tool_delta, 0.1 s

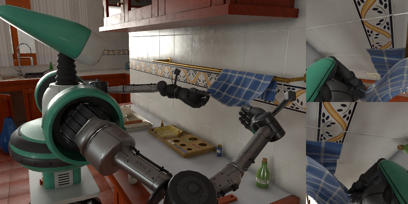R 327 231 868, -35 -21 91, 72 56 41, 0, tips 14 43 124, 21 50 126, 3 47 126, -13 47 122, -28 49 109. L 230 222 1064, 49 -23 -84, -77 -56 -30, 0, tips 16 -47 123, 23 -53 127, 5 -45 124, -13 -47 122, -27 -49 109. Base. Camera 591, 0 23 97, 100 1 0

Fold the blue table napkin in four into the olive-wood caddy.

R501483503495498516500t506536479i497477488m502489493l500500500 L501518499505497484500t505466480i495526487m500508495r500500500l500500500 B500500500
